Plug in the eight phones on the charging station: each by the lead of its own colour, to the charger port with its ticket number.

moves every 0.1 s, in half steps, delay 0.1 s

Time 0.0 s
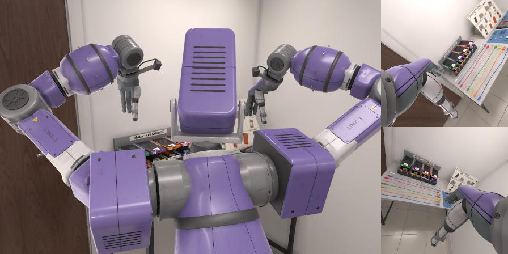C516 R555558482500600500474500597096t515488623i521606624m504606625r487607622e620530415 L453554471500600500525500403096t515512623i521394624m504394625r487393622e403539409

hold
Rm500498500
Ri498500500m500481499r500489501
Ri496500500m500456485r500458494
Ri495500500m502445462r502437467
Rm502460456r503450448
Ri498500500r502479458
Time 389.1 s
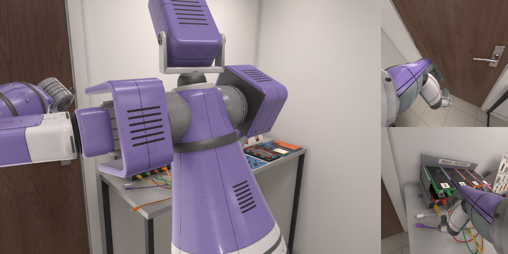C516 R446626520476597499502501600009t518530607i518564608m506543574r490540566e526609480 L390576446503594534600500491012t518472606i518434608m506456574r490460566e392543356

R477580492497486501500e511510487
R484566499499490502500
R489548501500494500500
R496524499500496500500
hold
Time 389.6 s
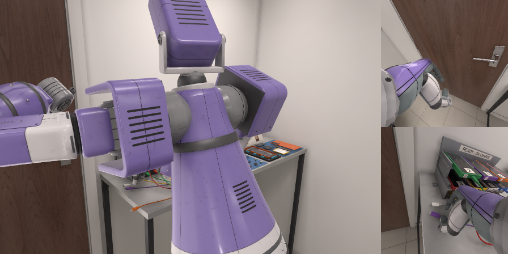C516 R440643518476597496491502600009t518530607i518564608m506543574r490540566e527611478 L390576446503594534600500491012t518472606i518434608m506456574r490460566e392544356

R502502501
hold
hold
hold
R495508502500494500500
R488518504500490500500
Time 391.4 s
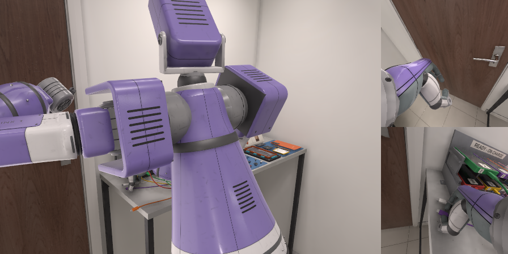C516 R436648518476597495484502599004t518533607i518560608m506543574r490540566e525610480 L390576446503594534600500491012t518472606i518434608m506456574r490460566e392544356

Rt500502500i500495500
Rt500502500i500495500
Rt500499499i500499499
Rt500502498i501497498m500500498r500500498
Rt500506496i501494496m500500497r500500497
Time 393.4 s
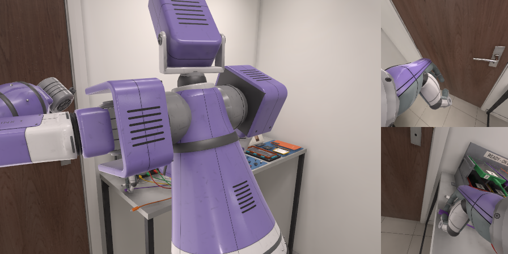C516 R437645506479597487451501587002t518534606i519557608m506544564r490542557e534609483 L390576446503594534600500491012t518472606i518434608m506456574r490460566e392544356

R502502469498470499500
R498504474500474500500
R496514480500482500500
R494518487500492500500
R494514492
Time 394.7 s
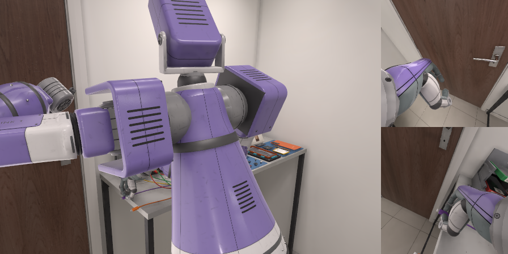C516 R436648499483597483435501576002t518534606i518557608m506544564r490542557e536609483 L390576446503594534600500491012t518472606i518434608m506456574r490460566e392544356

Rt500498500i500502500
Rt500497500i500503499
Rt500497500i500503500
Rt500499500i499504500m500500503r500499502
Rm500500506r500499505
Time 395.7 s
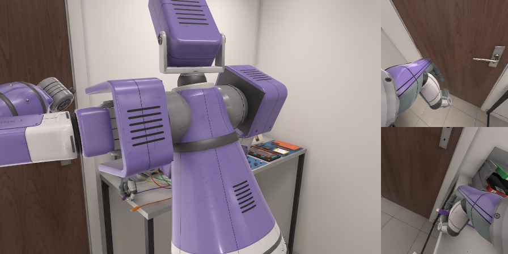C516 R436649499483597483434501576008t518531606i518563608m507544573r490540565e536608484 L390576446503594534600500491012t518472606i518434608m506456574r490460566e392544356

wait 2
R500504500
R499506497t499500500
R499506497
R500504500500502500500
Rt499500501
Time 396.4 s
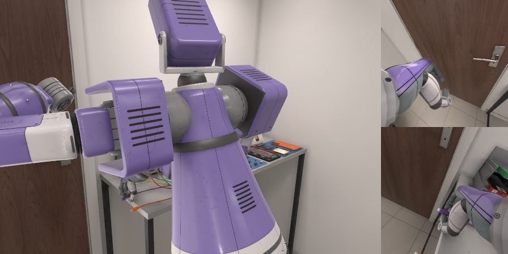C516 R436650499483597483435502576008t518531606i518563608m507544574r490540565e536609484 L390576446503594534600500491012t518472606i518434608m506456574r490460566e392544356

R500502500500500500500
Rt499503500i500497500
Rt500505500i501495500
Ri501495500
Ri501495500
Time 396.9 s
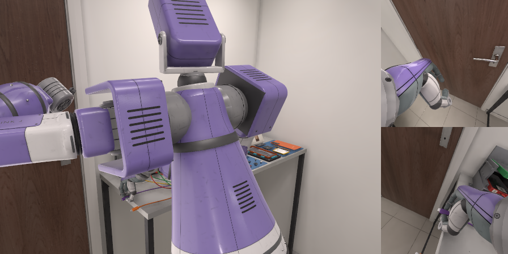C516 R436650499483597483435502576002t518534607i519559608m507544574r490540565e536609483 L390576446503594534600500491012t518472606i518434608m506456574r490460566e392544356

Rt500499499i500499499
Rt499502497i500497497m500500499
Rt500506496i501494496m500500497r500500497
Rt500509496i501492496
Rm500500497r500500497
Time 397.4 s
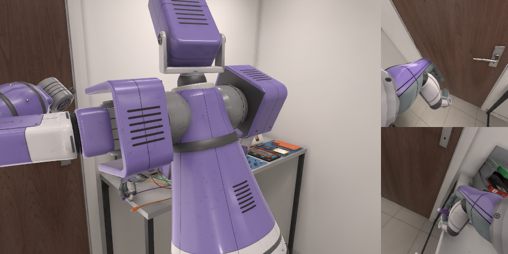C516 R436650499483597483435502576001t518535605i519557606m507544572r490540563e536609483 L390576446503594534600500491012t518472606i518434608m506456574r490460566e392544356

Ri501493497m500500497r500500497
Rt500506498i501494498m500500497
Rt500505498i501495498m500500497r500500497
Rt500503499i501497499m500500497r500501497
R502498501m500500497
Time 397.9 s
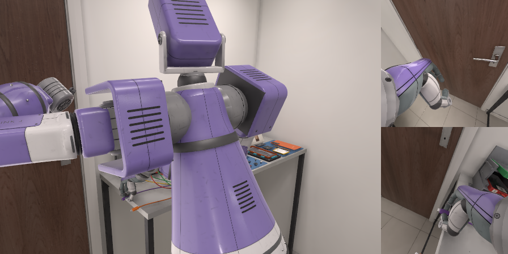C516 R436650499483597483435502576001t518535606i519557607m507544567r490541559e536609483 L390576446503594534600500491012t518472606i518434608m506456574r490460566e392544356

R508482496m500500497r500501498
R520464490i500496498m500500497r500501498
R548460472500502500500
R576468457500506500500t500504498m500501499r500501499
R593472458500512500500t500505497i501495497
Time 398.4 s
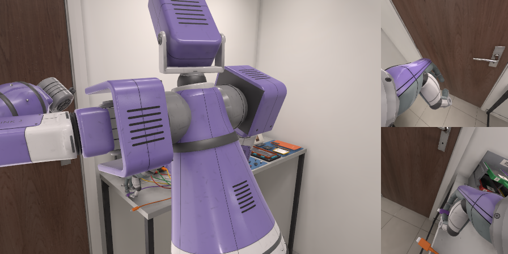C516 R446643494482597484437501577001t518535606i518557608m507544563r490542556e545609482 L390577446503594534600500491012t518472606i518434608m506456574r490460566e392544356

R598472466500518500500t500506497i501494497
R591476489498526499500t500507497i501493496e574492483
R581482511498534499500t501508497i502492496e562490486
R571484527500538500500t501509496i502491495e550492485
R565486533500538500500
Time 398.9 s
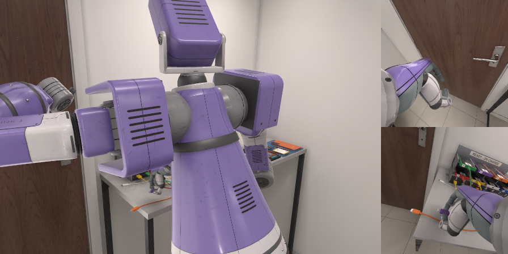C516 R471636493478597489462501592001t518535606i519557607m507545563r490543556e564608477 L390577446503594534600500491012t518472606i518434608m506456574r490460566e392544356

R564488535501538498500t501509496i501490495
R562488534501538498500
R558488535500538500500
R554488534500536500500
R546486537501536498500t501508497i501492496r500501500e508498494
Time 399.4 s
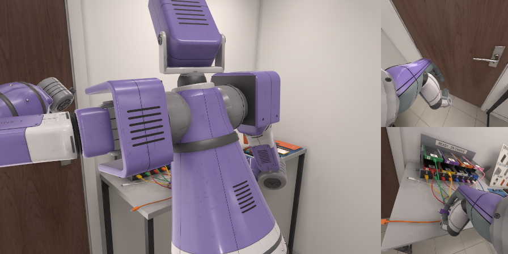C516 R485633502475597497493501600001t518535606i519556608m507545563r490543556e572606472 L390576446503594534600500491012t518472606i518434608m506456574r490460566e392544356

R536484538501538498500t501507497i501493496e494502500
R524484540500538500500t502508496i502492495
R517484542500538500500t501505498i501495497m500500499
R511484542501536498500t501504499i501496498
R504482544501536498500
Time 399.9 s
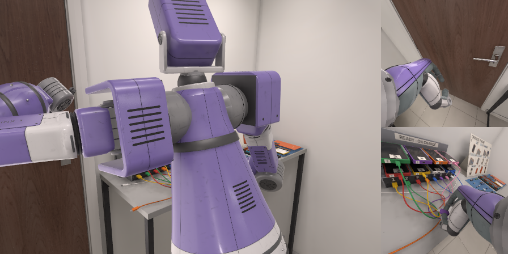C516 R492628513476597505528502596001t518535606i519557608m507545562r490544556e566608473 L390576446503594534600500491012t518472606i518434608m506456574r490460566e392543356

R499480546500538500500
R494480547500538500500m500500501
R489480549500538500500e401532474
R484482552500536500500e372538447
R475486555501536498500i501495497e369518468
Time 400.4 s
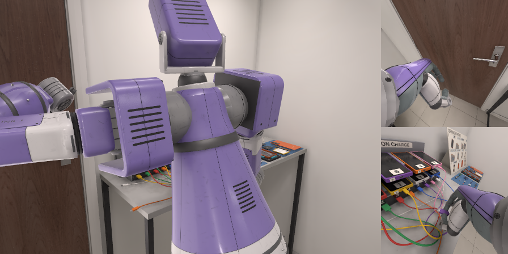C516 R491623527479597513560503580002t518534607i519557608m507545563r490544556e542615470 L390577446503594534600500491012t518472606i518434608m506456574r490460566e392544356

R462488561501534498500t501506497i501494497e389492504
R449492561503526499500t501507496i501493496e407480525
R441498556503516499500t501508496i501492496
R441502549503508499500t501509496i502491495
R439502547502506501500t501510495i502490494
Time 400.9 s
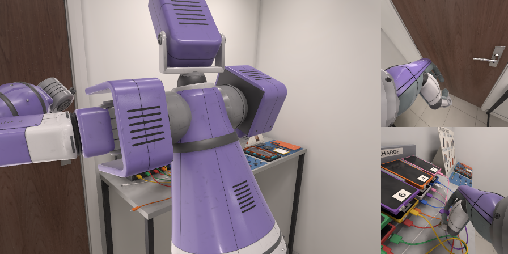C516 R478621542483597517575502566001t518535606i519556608m507545563r490544556e518610475 L390576446503594534600500491012t518472606i518434608m506456574r490460566e392544356

R449504537502506501500
R463502527t501510496
R481500512
R494500504t501508497i502492496m500500499
Rt500505498i501495497
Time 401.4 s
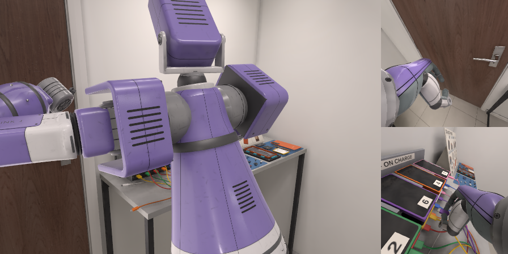C516 R469622549484597518577501564001t518535606i519556608m507545563r490544556e511605479 L390576446503594534600500491012t518472606i518434608m506456574r490460566e392544356

Rt500504499i501496498
Rt500504498
hold
R496500505501498503500m500500501
R492498510503496503500
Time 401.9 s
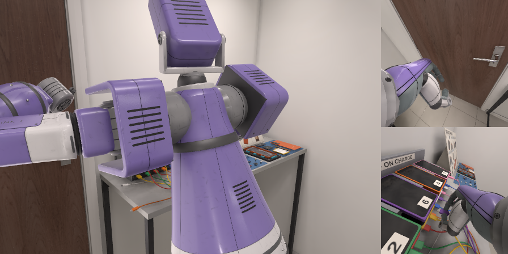C516 R469622549482597519576502565001t518534606i519557608m507545563r490544556e511606479 L390576446503594534600500491012t518472606i518434608m506456574r490460566e392544356

R492498510505496504500
R492498510505496504500
R495500509
R495500509500502500500
R494500506500506500500
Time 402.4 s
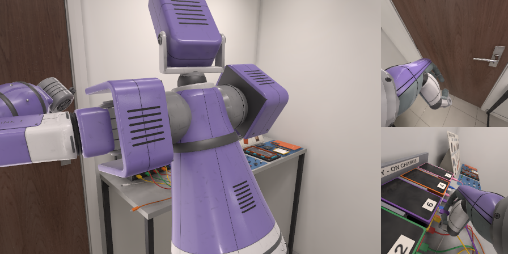C516 R467622552480596521575501566001t518534606i519557608m507545563r490544556e511605480 L390576446503594534600500491012t518472606i518434608m506456574r490460566e392544356

R494500506500508500500
Rt502505498i501494497
Rt502506498i501493496
Rt503507497i501492495
Rt502508497i501491495
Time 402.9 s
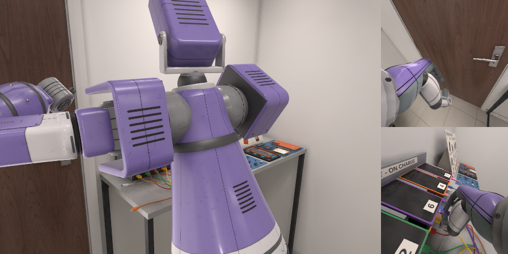C516 R467622552481596521578501563001t517535606i519556607m507545563r490544556e509604480 L390576446503594534600500491012t518472606i518434608m506456574r490460566e392544356

Rt503510496
Rt502510496i502491495
Rt502512495i502489494
R493500502500502500500t503517491i504484490
R491500501500504500500t503517490i504484489
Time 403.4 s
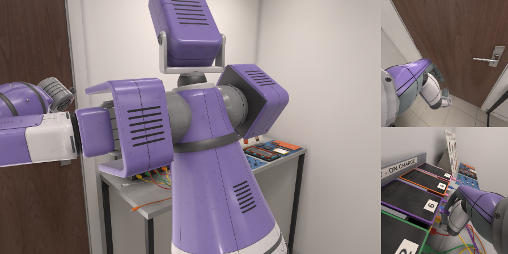C516 R466622552481596521578501562000t518536606i519556607m507545563r490544556e509604480 L390576446503594534600500491012t518472606i518434608m506456574r490460566e392544356

R490500503500506500500t503517490i504483489
R489500507500506500500t503517491
R489500509500506500500
R489500509500506500500
R489500509500506500500
